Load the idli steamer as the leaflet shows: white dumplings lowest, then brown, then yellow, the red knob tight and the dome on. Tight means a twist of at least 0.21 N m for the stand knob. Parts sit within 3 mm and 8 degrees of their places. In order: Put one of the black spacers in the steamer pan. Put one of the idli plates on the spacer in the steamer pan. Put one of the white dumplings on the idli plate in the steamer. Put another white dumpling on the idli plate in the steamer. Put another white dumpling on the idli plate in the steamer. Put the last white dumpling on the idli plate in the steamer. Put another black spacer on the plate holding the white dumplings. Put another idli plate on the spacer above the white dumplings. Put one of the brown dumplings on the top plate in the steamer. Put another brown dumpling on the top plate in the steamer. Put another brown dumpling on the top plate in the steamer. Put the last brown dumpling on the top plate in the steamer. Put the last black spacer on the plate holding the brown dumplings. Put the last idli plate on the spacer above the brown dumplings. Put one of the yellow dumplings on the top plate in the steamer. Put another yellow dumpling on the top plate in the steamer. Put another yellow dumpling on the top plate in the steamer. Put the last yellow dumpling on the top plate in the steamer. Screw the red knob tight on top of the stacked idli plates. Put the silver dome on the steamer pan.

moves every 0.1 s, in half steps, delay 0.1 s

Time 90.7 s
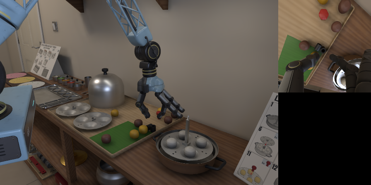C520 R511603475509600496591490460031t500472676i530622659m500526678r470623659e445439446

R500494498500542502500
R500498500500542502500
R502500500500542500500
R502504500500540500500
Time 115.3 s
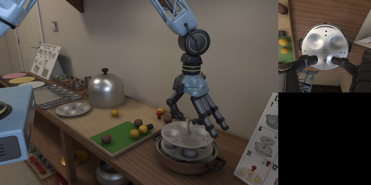C520 R538589428500600501571501430038t500468657i530621661m500529660r470616664e462433418

Ri500503497r500505496
Ri500503497r500505496
Rt500498503m500503503
Rt500486513i500503497m500515513r500502498
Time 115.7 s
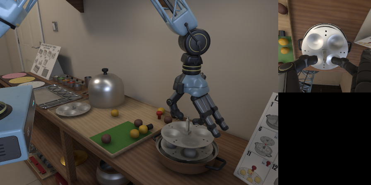C520 R538589428500600501571501430038t500468657i530619662m500529660r470621660e462433418

Rt500465520i500503497m500537519r500502498
Rt500449516i500503497m500545515r500502498
Rt500456506i500507494m500538506r500502498
Rm500521500
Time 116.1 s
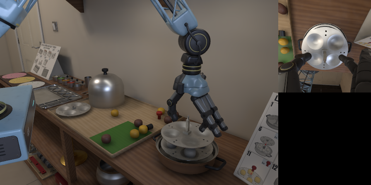C520 R538589428500600500571501430106t500436678i530617663m500565679r470623658e462433418

Rt500488497i500508493m500512498
Ri500503497
Rt500497499
R493500497t500502499m500497499
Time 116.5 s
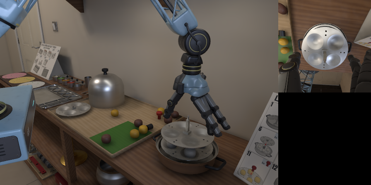C520 R538589428500600501571501430152t500408676i530624657m500590679r470625657e462433418

R480500492t500506500m500493500
R453504484t500509500m500491500
R425506479t500510499m500491499
R401510482t500509499m500490499
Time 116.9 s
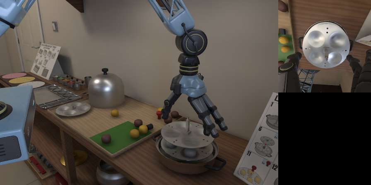C520 R532589426500600501571501430142t500416677i530625657m500581679r470625657e458430416

R389512493t500508499m500490499
R387514510t500507500m500490500
R389514524t500507500m500490500
R392512538t500507500m500489501
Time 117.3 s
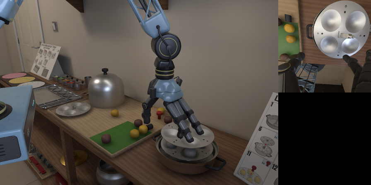C520 R511592426500600501571500430119t500426676i530625657m500568678r470625657e448424415

R394512548t500508499m500489500
R398512555t500508500m500489500
R401514558t500508500m500489500
R403514560500500500500t500508500m500489500
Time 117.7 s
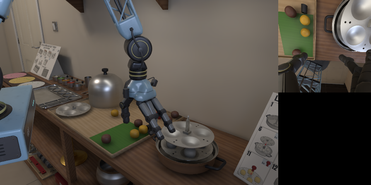C520 R489594435500600500571500430097t500434676i530625657m500554678r470625657e439422420

R403514560t500509500m500488500
R403516560t500509500m500488500
R405522559t500510500m500495500
R419536548t500509500m500496500
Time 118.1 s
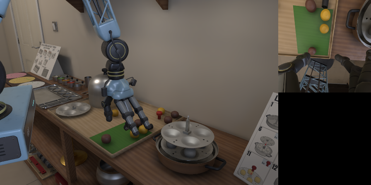C520 R470597447501600500571499430073t500444676i530625657m500540678r470625657e429422428

R444550534t500510500
R471554517t500510500
R489542507t500502500m500496500
R498524500t500508499i500496504m500484497r500496504
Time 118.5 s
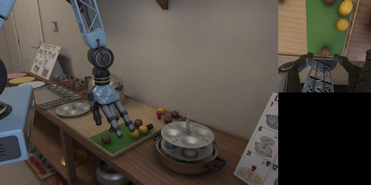C520 R460607454500600500571499430060t500455676i530625657m500538678r470625657e432427437

Rt500502500i500501500m500500499r500501500
Rm500503501
Rt500502500i500501499m500508501r500501499
Rt500503500m500504501
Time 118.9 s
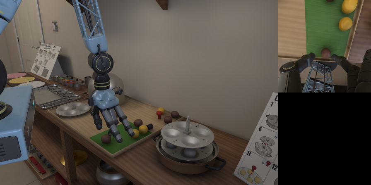C520 R460609454500600500571500430054t500457676i530624657m500535678r470624658e434428437

R500502498t500502500m500498500
R501510494t500504500m500495500
R502518489t500505500
R502528491t500505500m500495500
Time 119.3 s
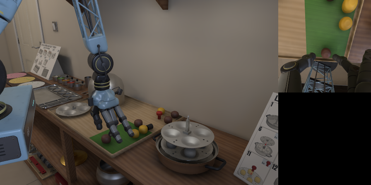C520 R460610453500600500571500430051t500460676i530623659m500535678r470623659e435428437

R501532494t500505500m500495500
R499528496t500505500m500495500
R500518498t500505500m500495500
R500508498500500500500t500505500m500501500
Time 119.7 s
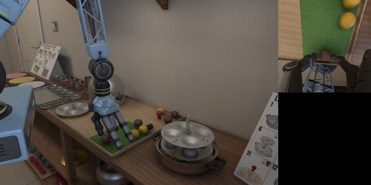C520 R460616452500600500571500430038t500466676i530623659m500528678r470623659e442433439

Rt500502500m500501500
R500500500t500502499i500501499m500495499r500501499
R500498500t500504499i500497502m500490498r500497503
R500484500i500494505r500494505
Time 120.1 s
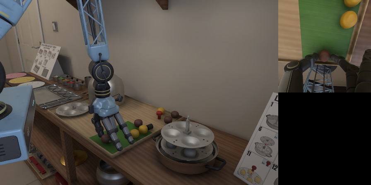C520 R460616452500600500571500430035t500469676i530622659m500527678r470622659e443433439

R504466501t500505499i500493505r500492506
R516438498i500496503r500493505
R534420496i500498501r500493505
R561416496t500505499i500501499m500493498r500492505
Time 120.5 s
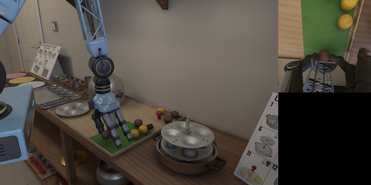C520 R461610452500600500571500430033t500469676i530611668m500525678r470614666e437429436

R581426495r500492505
R598438496
R604446496t500505499i500504497r500495503
R606452496
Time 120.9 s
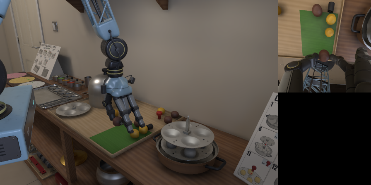C520 R478593451500600500571500430032t500470676i530607671m500525678r470605671e431421426

R608456495
R608456495i500504497m500493498r500497501
R607456493
R607460491
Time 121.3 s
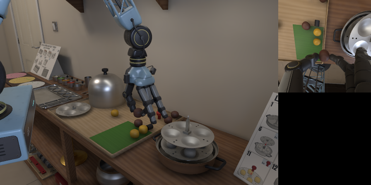C520 R497585450500600500571500430031t500470676i530606671m500525678r470602673e435422424

R608464489
R611470482
R611476476
R607492467
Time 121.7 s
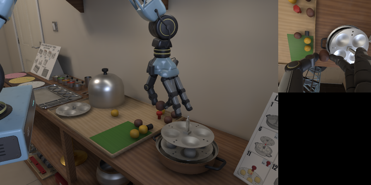C520 R522577447500600500571500430031t500470676i530606672m500524678r470600673e446426423

R605506457
R596524445
R586534439
R566540441
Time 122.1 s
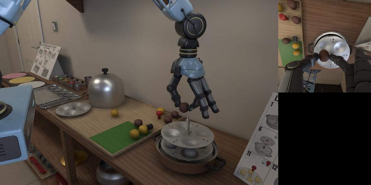C520 R542579438499600500571501430030t500470676i530606672m500524678r470600673e460434422

R550538449
R531530464e533524499
R519520477
R508508490
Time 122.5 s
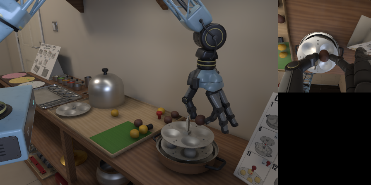C520 R551586429499600500571501430030t500470676i530606672m500524678r470600673e467438421

hold
hold
hold
hold
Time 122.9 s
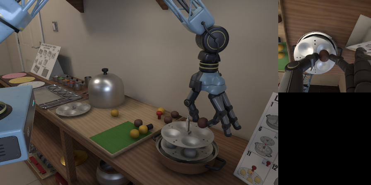C520 R552587428500600500571500430030t500470676i530606672m500524678r470600673e468439421

R502510500
R502522500
R502534500
R500534500
